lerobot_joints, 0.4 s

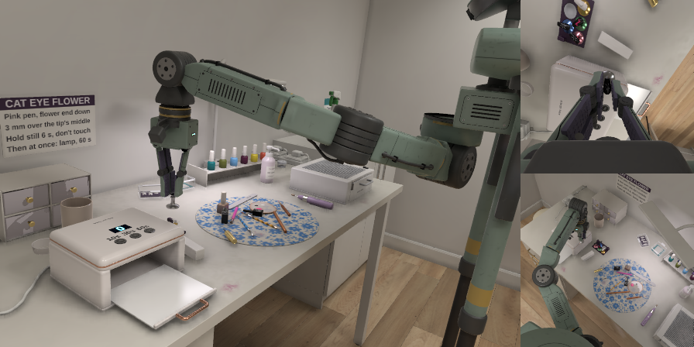R joints -68 102 82 61 -97 -103 85, 736 375 168, 0 0 -100, -99 -16 0, 11. Torso joints 579. Base. Camera 233 1060 458, 39 -88 -28, -90 -43 9
{"j1.pos": -67.7, "j2.pos": 102.1, "j3.pos": 81.6, "j4.pos": 61.3, "j5.pos": -96.8, "j6.pos": -103.3, "j7.pos": 85.5, "grip.pos": 9, "t1.pos": 579.0, "forward.pos": 0.0, "left.pos": 0.0, "turn_left.pos": 0.0}

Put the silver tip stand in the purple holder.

{"j1.pos": -56.2, "j2.pos": 98.7, "j3.pos": 83.3, "j4.pos": 56.2, "j5.pos": -93.7, "j6.pos": -100.4, "j7.pos": 117.0, "grip.pos": 8, "t1.pos": 578.5, "forward.pos": 0.0, "left.pos": 0.2, "turn_left.pos": 0.0}
